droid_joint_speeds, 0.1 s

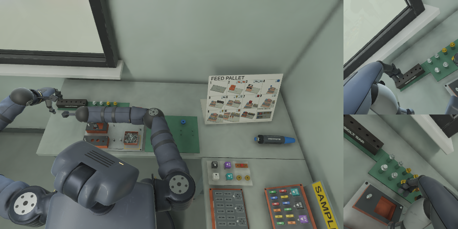R joints 81 -7 -91 75 49 -91 90, 537 133 82, -9 -4 -99, 99 -14 -9, 64, tips 15 7 124, 24 86 125, 6 86 125, -10 41 66, -21 40 59. L joints 89 66 -77 109 71 -72 38, 560 301 227, 1 0 -100, -99 12 -1, 69, tips 15 -5 124, 23 -88 126, 6 -89 126, -10 -40 66, -21 -39 60. Torso joints 679. Camera -82 -153 1062, 54 -10 -84, -11 -99 5

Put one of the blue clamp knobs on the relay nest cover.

[0.09, 0.60, 0.18, 0.63, 0.07, -0.17, -0.10, 0.34, 0.000, 0.000, 0.000, 0.000, 0.000, 0.000, 0.000, 0.000, 0.000, 0.000, 0.000, 0.000, 0.000, 0.000, 0.000, 0.00, 0.01, 0.00, 0.00, 0.01, 0.01, -0.01, 0.28, 0.000, 0.000, 0.000, 0.000, 0.000, 0.000, 0.000, 0.000, 0.000, 0.000, 0.000, 0.000, 0.000, 0.000, 0.000, 0.000]
